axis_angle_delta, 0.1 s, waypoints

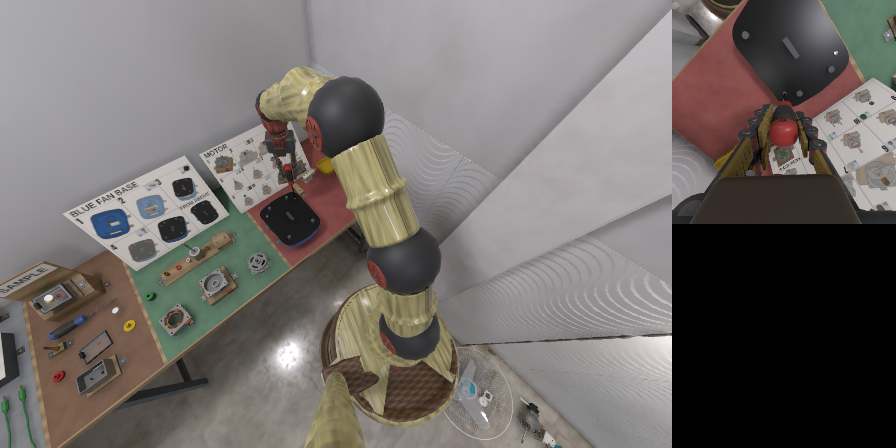R 680 149 1041, 2 -1 -100, 24 97 0, 30. Camera 42 172 1705, 47 -16 -87, -32 -95 0

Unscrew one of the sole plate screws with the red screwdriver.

position: -0.3 -0.1 -0.2; rotation: 0.30 0.95 0.04 1.2; gripper: 0.1
